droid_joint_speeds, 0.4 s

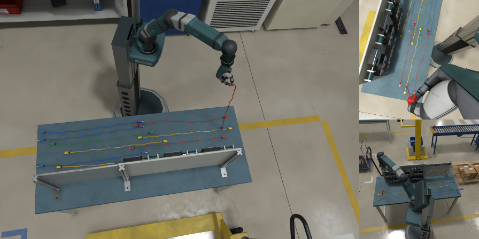R joints 30 25 56 86 160, 587 -309 1582, 74 -19 -65, -65 6 -76, 1, tips 16 35 123, 16 57 125, 7 45 63. Torso joints 936. Base. Camera 320 -1088 2802, 3 38 -92, 98 19 11

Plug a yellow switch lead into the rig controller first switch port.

[0.13, -0.31, 0.80, -0.47, 0.00, 1.00, 0.000, 0.000, 0.000, 0.000, 0.000, 0.000, 0.000, 0.000, 0.000, 0.000, 0.000, 0.000, 0.000]
